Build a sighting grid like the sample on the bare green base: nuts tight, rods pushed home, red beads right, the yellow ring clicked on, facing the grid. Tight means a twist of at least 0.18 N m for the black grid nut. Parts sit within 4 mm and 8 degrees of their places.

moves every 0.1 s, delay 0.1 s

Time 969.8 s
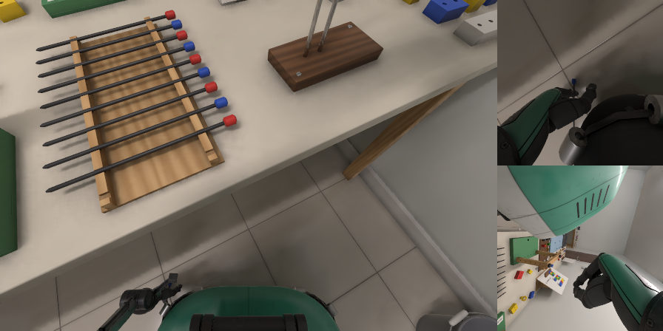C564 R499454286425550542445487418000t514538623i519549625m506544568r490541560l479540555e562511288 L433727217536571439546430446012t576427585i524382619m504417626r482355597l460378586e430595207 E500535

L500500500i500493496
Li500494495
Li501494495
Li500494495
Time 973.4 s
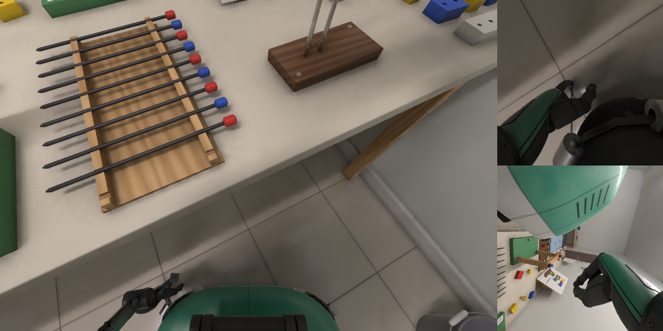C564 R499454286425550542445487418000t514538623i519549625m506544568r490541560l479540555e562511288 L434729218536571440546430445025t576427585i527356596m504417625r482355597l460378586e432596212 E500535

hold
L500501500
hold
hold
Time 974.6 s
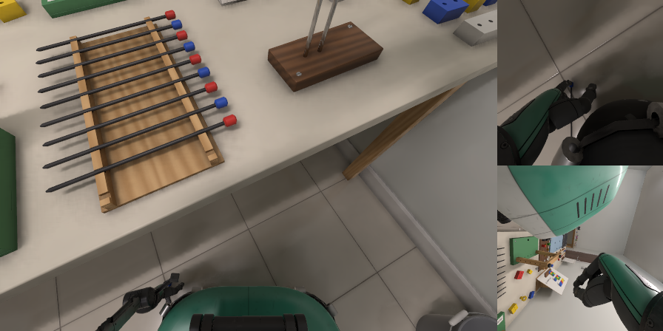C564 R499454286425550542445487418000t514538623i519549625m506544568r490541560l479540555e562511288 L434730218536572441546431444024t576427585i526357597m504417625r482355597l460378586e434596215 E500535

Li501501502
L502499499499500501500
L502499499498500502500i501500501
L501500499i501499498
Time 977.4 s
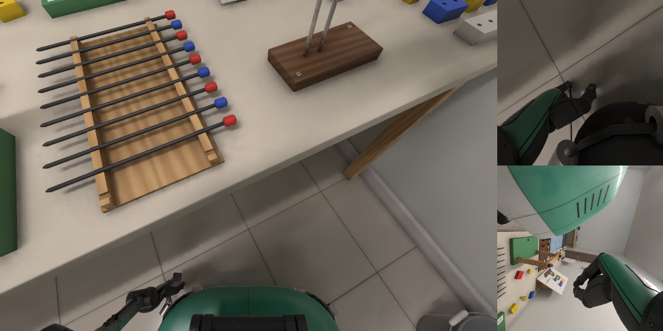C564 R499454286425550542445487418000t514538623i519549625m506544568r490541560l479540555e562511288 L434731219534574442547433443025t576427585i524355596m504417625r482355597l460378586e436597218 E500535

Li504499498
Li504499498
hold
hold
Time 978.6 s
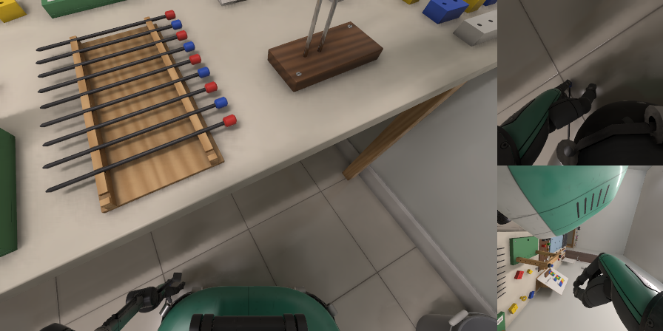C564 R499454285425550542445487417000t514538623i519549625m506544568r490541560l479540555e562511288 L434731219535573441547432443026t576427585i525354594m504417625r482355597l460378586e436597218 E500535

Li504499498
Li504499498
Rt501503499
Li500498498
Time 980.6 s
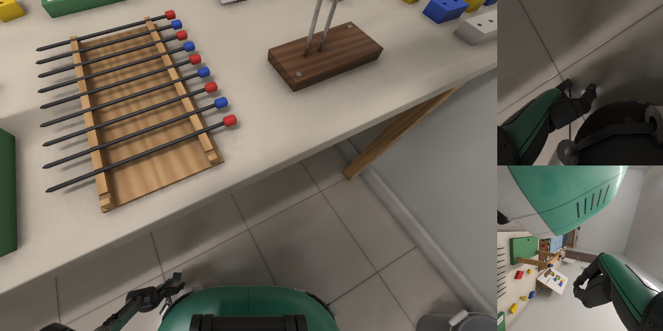C564 R499454286425550542445487418000t514538623i519549625m506544568r490541560l479540555e562511288 L434731219535573441547432444026t576427585i526353592m504417625r482355597l460378586e436597218 E500535

Li501500500
Li502502503
Li502502503
Li501501501
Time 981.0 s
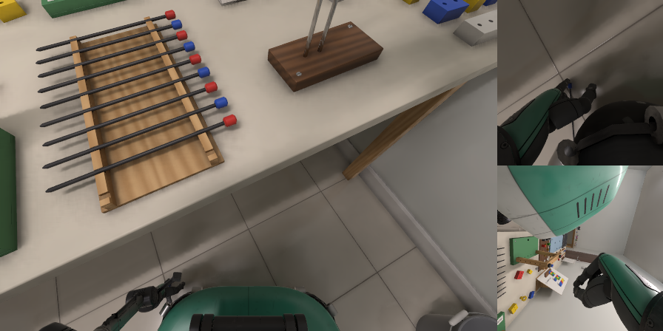C564 R499454285425550542445487418000t514538623i519549625m506544568r490541560l479540555e562511288 L434731219535572441547432444027t576427585i526352592m504417625r482355597l460378586e436597218 E500535

hold
Li500499498
Li500498498
Li500498498
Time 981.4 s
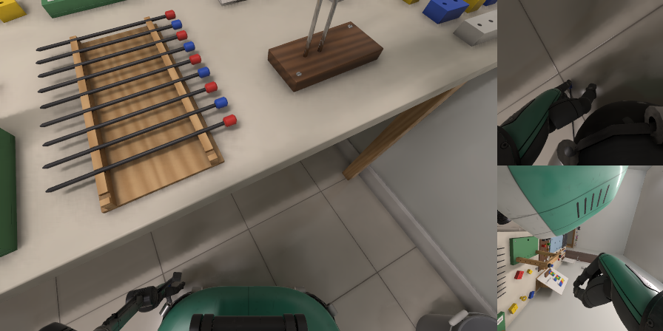C564 R499454285425550542445487417000t514538623i519549625m506544568r490541560l479540555e562511288 L434731219535572441547432444025t576427585i527355596m504417625r482355597l460378586e436597218 E500535

hold
hold
Li501499498
L500499500i501500500
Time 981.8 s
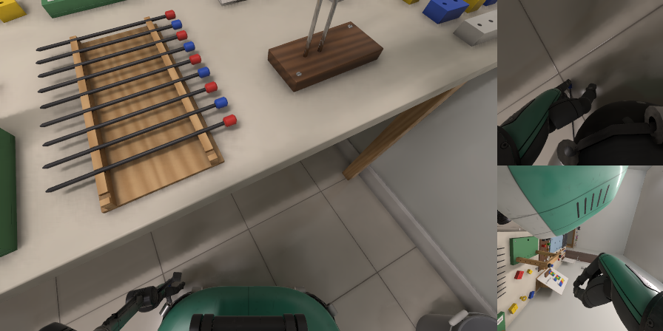C564 R499454286425550542445487418000t514538623i519549625m506544568r490541560l479540555e562511288 L434731219535572441547432444026t576427585i527354594m504417625r482355597l460378586e436597218 E500535

L500497500
L500495498i500499499
L501494491498500500500i499500500
L502494485496500499500
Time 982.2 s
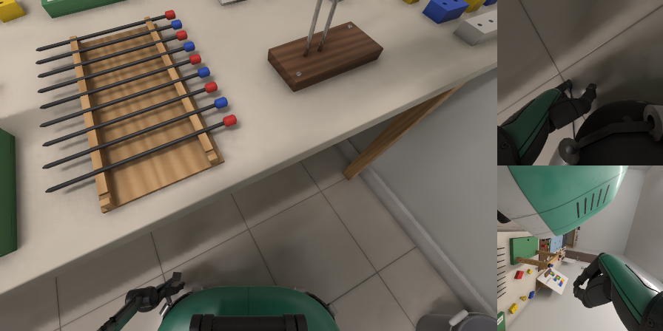C564 R499454286425550542445487417000t514538623i519549625m506544568r490541560l479540555e562511288 L434730218535572440547432444026t576427585i527355595m504417625r482355597l460378586e434596214 E500535

L501496488i500501501
hold
Ri499501500 Li500501501
Li500501501
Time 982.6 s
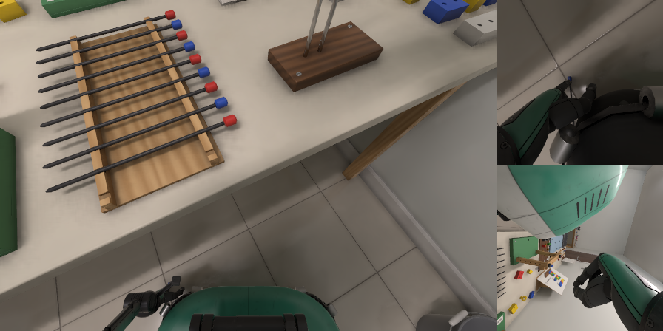C564 R499454286425550542445487417000t514538623i519549625m506544568r490541560l479540555e562511288 L435728214535570438546429446025t576427585i527355596m504417625r482355597l460378586e432596209 E500535

Lr501508508
Ri500502500 Lr502514513
Ri500502500 Lr502513512
Ri500502500 Lr502511508
Ri500502500
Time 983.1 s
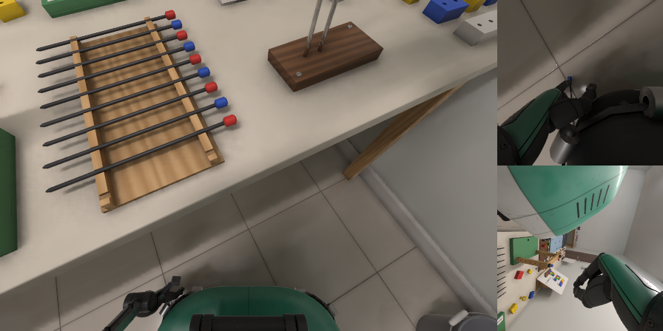C564 R499454286425550542445487418000t514538623i518549625m506544568r490541560l479540555e562511288 L435728214535570438546429446025t576427585i527356597m504417625r484367609l460378586e432596209 E500535

Ri500502500
Ri500502500
Ri500502500
Ri500502500
Ri500502500
Ri500502500
Ri500502500
Ri500502500
Ri500502500
B504502500
B507503500
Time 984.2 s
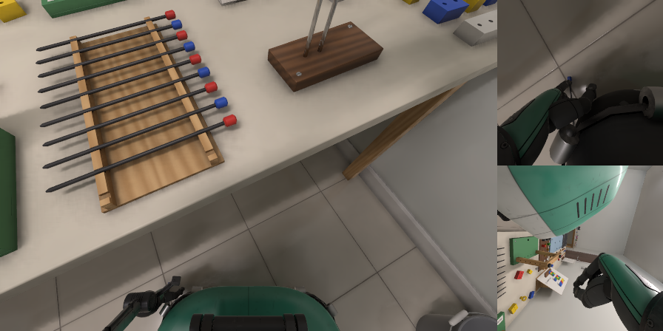C564 R499454286425550542445487417000t514538623i518549625m506544568r490541560l479540555e562511288 L435728214535570438546429446025t576427585i527356597m504417625r485373612l460378586e432596209 E500535

B508503500
hold
hold
hold
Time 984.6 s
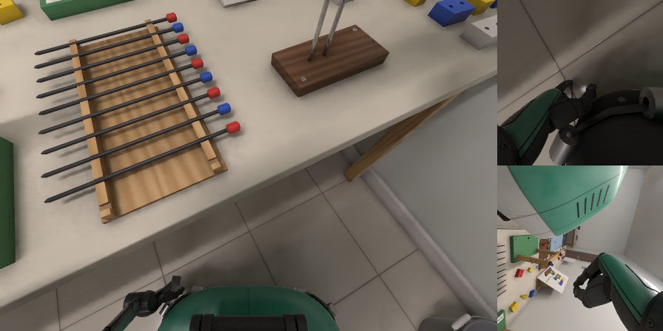C564 R499454286425551542445486418000t514538623i518549625m506544568r490541560l479540555e562511287 L435728214535570438546429446025t576427585i527356597m504417625r485373612l460378586e432595208 E500535

hold
hold
hold
hold
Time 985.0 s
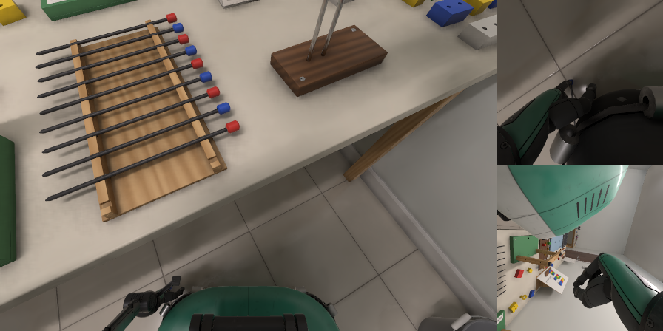C564 R499454286425550542445487418000t514538623i518549625m506544568r490541560l479540555e562511288 L435728214535570438546429446025t576427585i527356597m504417625r485373612l460378586e432596209 E500535

hold
L502501504501493499500
L504502507502487498500
L504503506502490498500
L501502501
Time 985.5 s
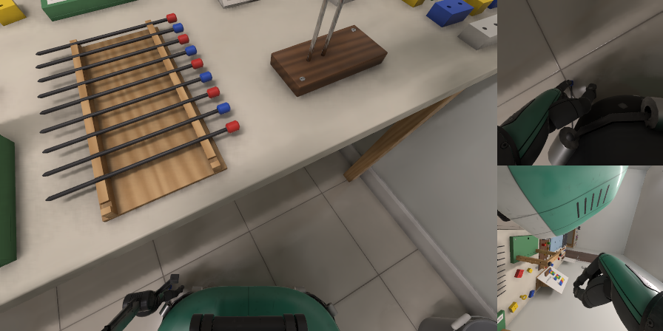C564 R499454286425550542445487418000t514538623i518549625m506544568r490541560l479540555e562511288 L436729216542570442550429450025t576427585i527356597m504417625r485373612l460378586e433596210 E500535

L500502500
hold
Ri500503500 L500501500
L500501500
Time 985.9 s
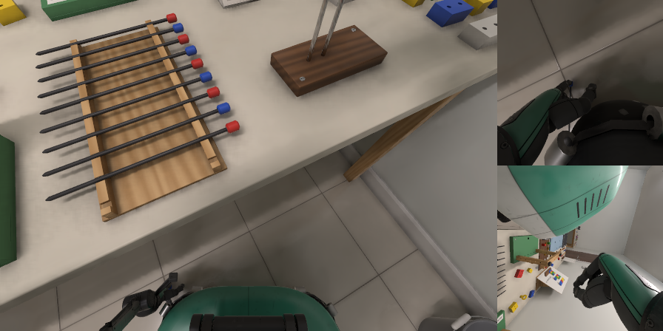C564 R499454286425550542445487418000t514538623i518549625m506544568r490541560l479540555e562511288 L436730216544570444551429451025t576427585i527356597m504417625r485373612l460378586e434596213 E500535

hold
Ri500502500 Li500501500
hold
hold
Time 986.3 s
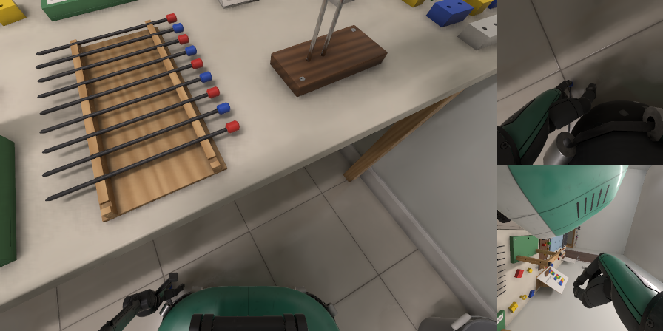C564 R499454286425550542445487418000t514538623i519549625m506544568r490541560l479540555e562511288 L436730217544571445551430450024t576427585i526357597m504417625r485373612l460378586e434596214 E500535

Li500499500
Li500500501
Li500502503
L500498499i501501501
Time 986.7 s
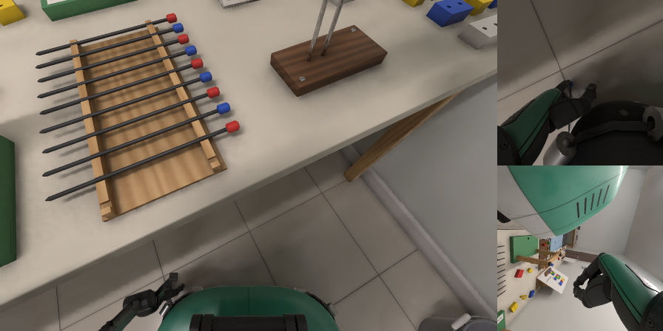C564 R499454286425550542445487418000t514538623i519549625m506544568r490541560l479540555e562511288 L436730217544571444551430450025t576427585i527356597m504417625r485373612l460378586e434596214 E500535

L499498499499499500500
L499499499i500499499
L500500500i499498498
L501501500i499498497
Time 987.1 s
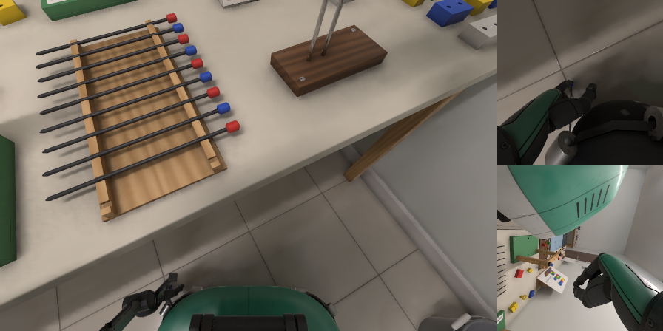C564 R499454286425550542445487417000t514538623i519549625m506544568r490541560l479540555e562511288 L436730216544571444551429451024t576427585i527357598m504417625r485373612l460378586e434596213 E500535

L500502500i498498498
Li499500499
Li501501501
L501500500i504503503
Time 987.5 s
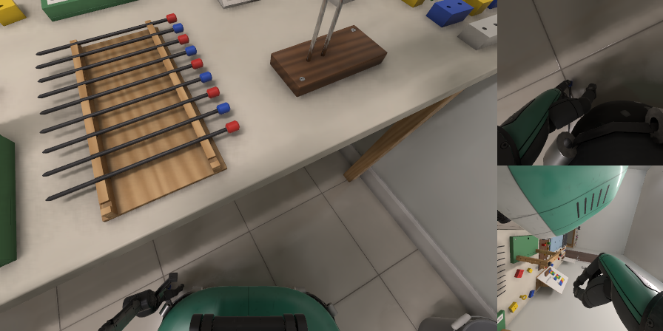C564 R499454286425550542445487417000t514538623i519549625m506544568r490541560l479540555e562511288 L436730216544571445552430451026t576427585i524355595m504417625r485373612l460378586e435596216 E500535

L501500500499501500500i506504505
Li507506506
L501499500499502499500i507506506
L501499500499503498500i506504504
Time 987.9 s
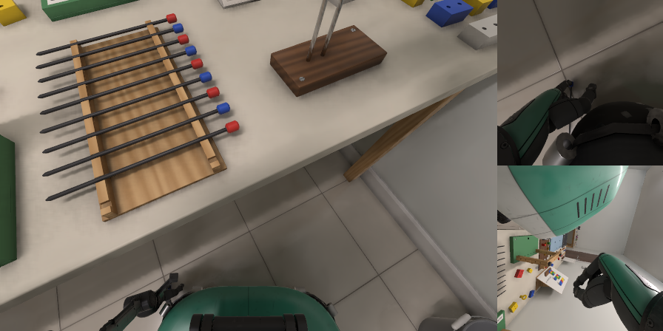C564 R499454286424550542445487417000t514538623i519549625m506544568r490541560l479540555e562511288 L435731217542572445553431450024t576427585i527357598m504417625r485373612l460378586e435597216 E500535

L500499499499504498500i503501501
L500499499498504498500i500498499
L500499499498504498500i495496496
L500499499498504499500i489494493
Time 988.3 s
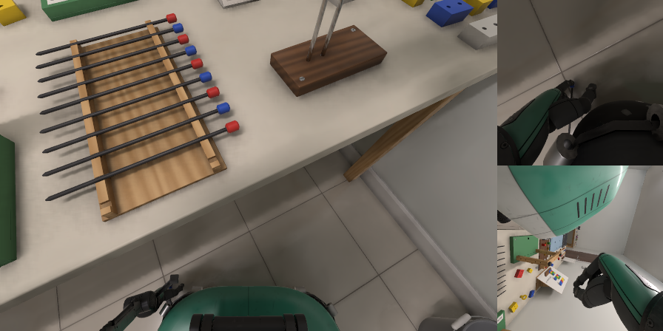C564 R499454286425550542445487418000t514538623i519549625m506544568r490541560l479540555e562511288 L435731217540573445550432447023t576427585i532359600m504417625r485373612l460378586e435597216 E500535

L499499498i488495493
Li488495493
Li493496493
Ri500502500 Li501496493
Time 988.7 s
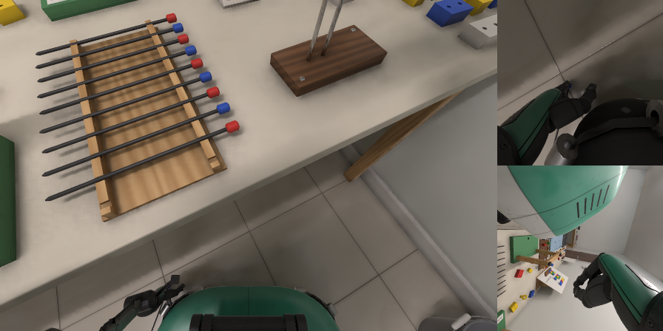C564 R499454286425550542445487418000t514538623i519549625m506544568r490541560l479540555e562511288 L435731217538573443548432445026t576427585i520354593m504417625r485373612l460378586e435597217 E500535

Li509499499
Li509504506
Li506506508
Li502505507
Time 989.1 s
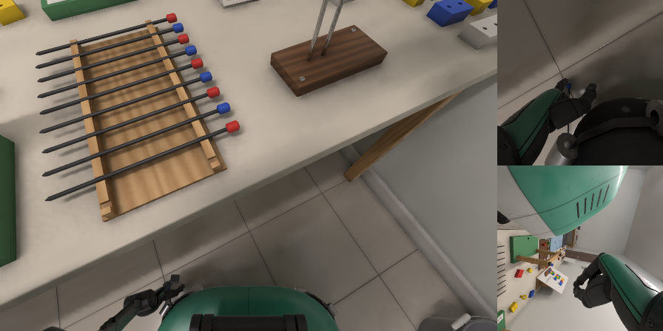C564 R499454285425550542445487418000t514538623i519549625m506544568r490541560l479540555e562511288 L435731216539572442548431446027t576427585i525351590m504417625r485373612l460378586e435597217 E500535

hold
L500498500
L500497500
L500496499
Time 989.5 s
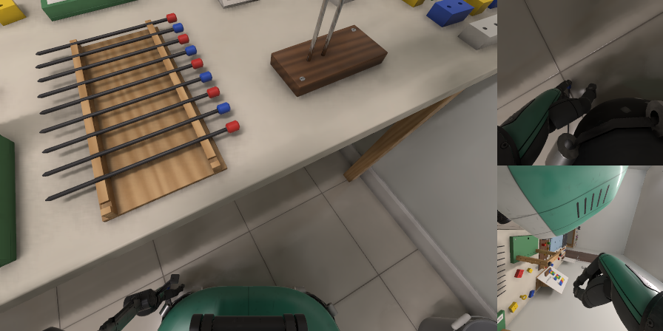C564 R499454285425550542445487417000t514538623i519549625m506544568r490541560l479540555e562511288 L435731217539572442548431446025t576427585i527356597m504417625r485373612l460378586e435596216 E500535

L500497500
L500497499
hold
hold
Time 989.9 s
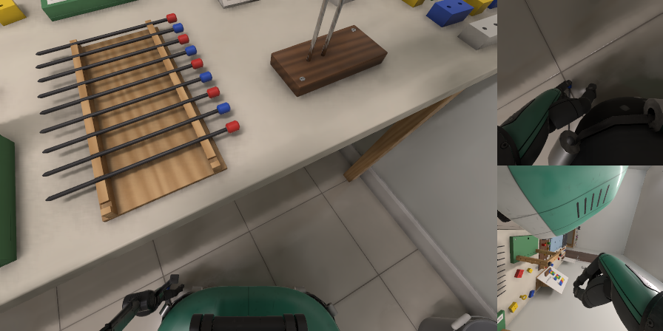C564 R499454285425550542445487417000t514538623i519549625m506544568r490541560l479540555e562511288 L435729216539572442548431446025t576427585i527356597m504417625r485373612l460378586e433596211 E500535

hold
L499499500499497498500
L498498499498494496500
L498499499498495497500
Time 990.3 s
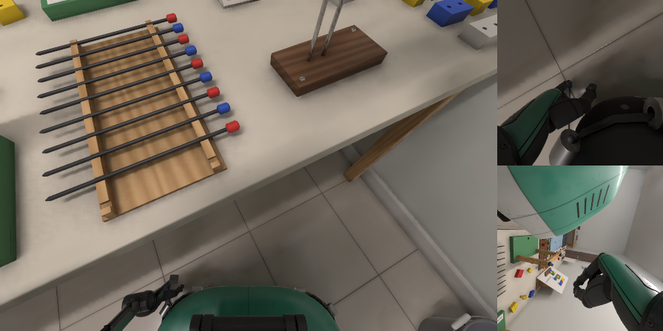C564 R499454286425550542445487417000t514538623i519549625m506544568r490541560l479540555e562511288 L435729216540571442548430447025t576427585i527356597m504417625r485373612l460378586e432596211 E500535

L499500499
hold
L499500499500500501500
hold
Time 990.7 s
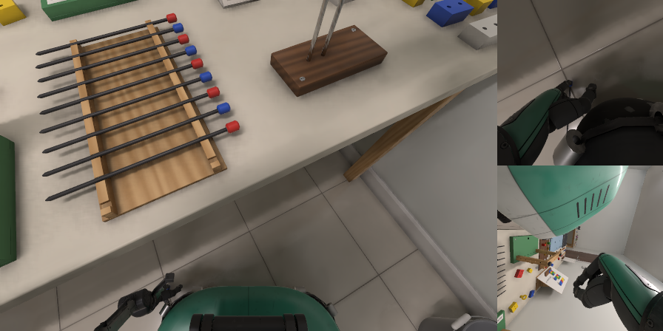C564 R499454286425550542445487418000t514538623i519549625m506544568r490541560l479540555e562511288 L434729216545569443548428451025t576427585i527356597m504417625r485373612l460378586e433596213 E500535

hold
L500500500
hold
hold
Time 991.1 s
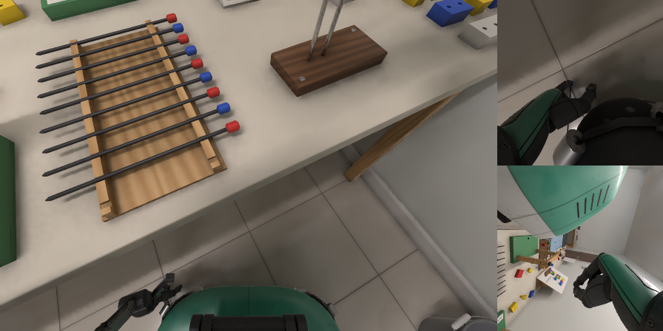C564 R499454286425550542445487418000t514538623i519549625m506544568r490541560l479540555e562511288 L434729216544569443549428451025t576427585i527356597m504417625r485373612l460378586e433596213 E500535

hold
L501500500
L501501500
hold
L500501501
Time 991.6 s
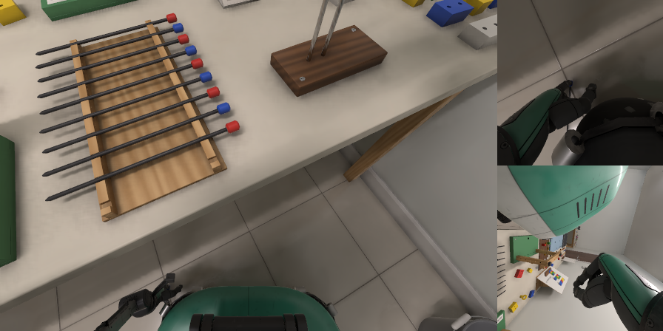C564 R499454286425550542445487418000t514538623i519549625m506544568r490541560l479540555e562511288 L434729216544569443549428451025t576427585i527356597m504417625r485373612l460378586e433596214 E500535

hold
Li500500499
L500500501500500499500i501498497
L500500501501500499500i501498496
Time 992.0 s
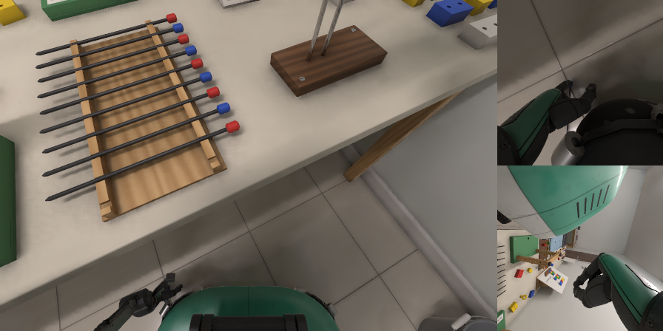C564 R499454286425550542445487418000t514538623i519549625m506544568r490541560l479540555e562511288 L434730216544570443549428450024t576427585i527357597m504417625r485373612l460378586e434596215 E500535

L500500502i501498497
L500500500500501500500i501499499
Li500501502
Li499502503
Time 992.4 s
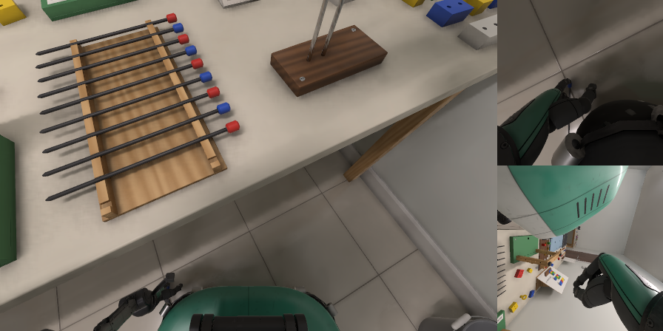C564 R499454286425550542445487418000t514538623i519549625m506544568r490541560l479540555e562511288 L434730217544570444548429449026t576427585i528354594m504417625r485373612l460378586e434596217 E500535

hold
hold
hold
L499497500
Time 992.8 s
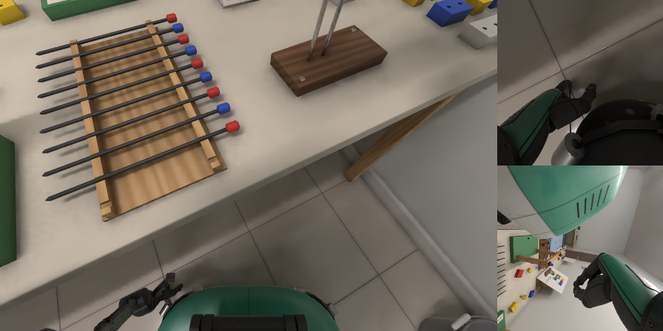C564 R499454286425550542445487418000t514538623i519549625m506544568r490541560l479540555e562511288 L434730217544570443548428449025t576427585i527356596m504417625r485373612l460378586e434596217 E500535

L499494500
L500492499
L500492500
hold
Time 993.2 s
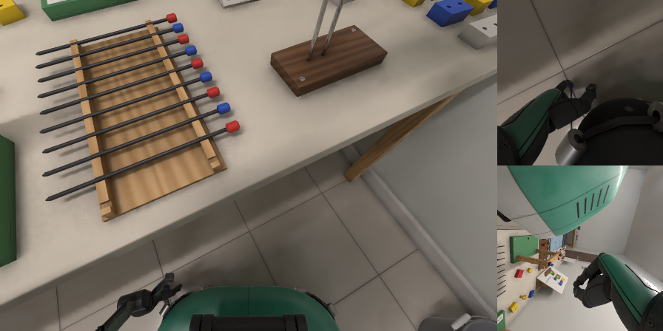C564 R499454285425550542445487417000t514538623i519549625m506544568r490541560l479540555e562511288 L434728216544570443548428449025t576427585i527356596m504417625r485373612l460378586e431595210 E500535

hold
hold
hold
E507500
E526499
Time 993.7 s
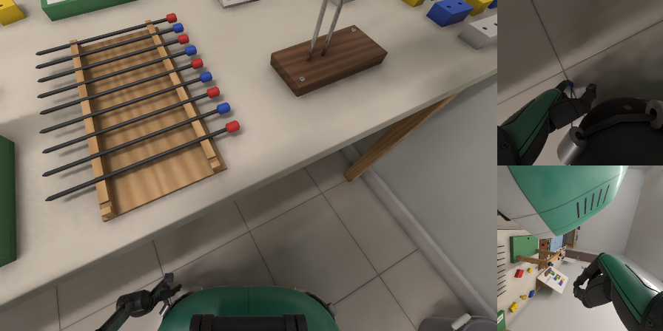C564 R499454286425550542445487418000t514538623i519549625m506544568r490541560l479540555e562511288 L434727216544570443548428449025t576427585i527356596m504417625r485373612l460378586e430595207 E500535

E555498
E588496
E618494
E642493
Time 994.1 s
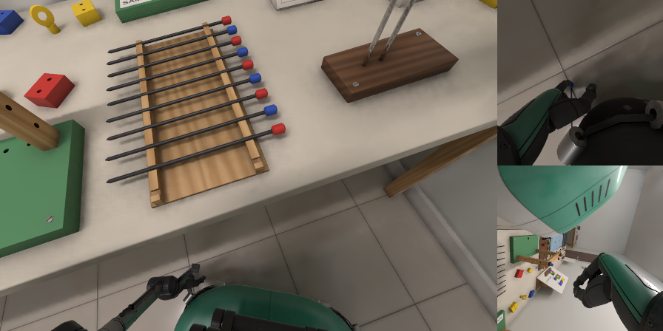C562 R511454285435550556429487430000t514538623i519549625m506544568r490541560l479540555e574511274 L433728231532570436537428441025t576427585i527356596m504417625r485373612l460378586e428596222 E513535

E657492
E662492
E656492
E640493
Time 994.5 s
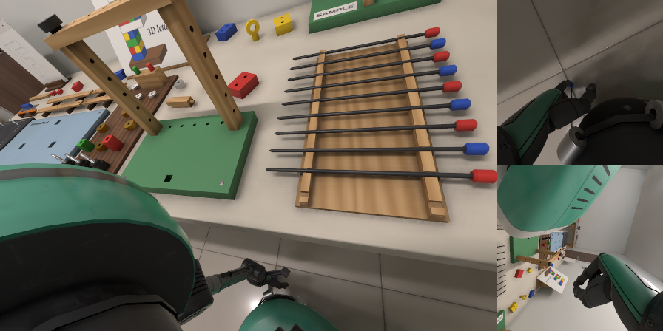C547 R541459270478550584402487483000t514538623i519549625m506544568r490541560l479540555e587516226 L446732269490570429497428430025t576427585i527356596m504417625r485373612l460378586e437600266 E550533

E615494
E582496
hold
hold
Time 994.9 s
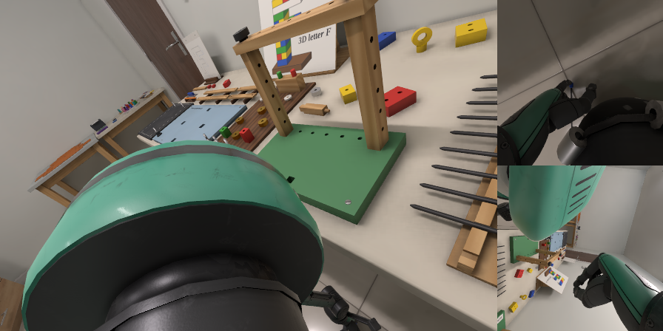C534 R554464246521550584406487532000t514538623i519549625m506544568r490541560l479540555e573521185 L471737291456570443463428441025t576427585i527356596m504417625r485373612l460378586e461605293 E577532

hold
hold
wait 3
E499500
E488500
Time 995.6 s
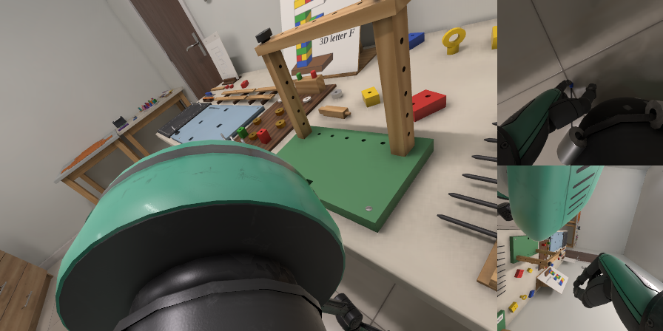C532 R555464244526550583408487537000t514538623i519549625m506544568r490541560l479540555e570521182 L474738293454570445460428443025t576427585i527356596m504417625r485373612l460378586e464606295 E579532

Ri500501500 E470500
E446501
E421501
E397502
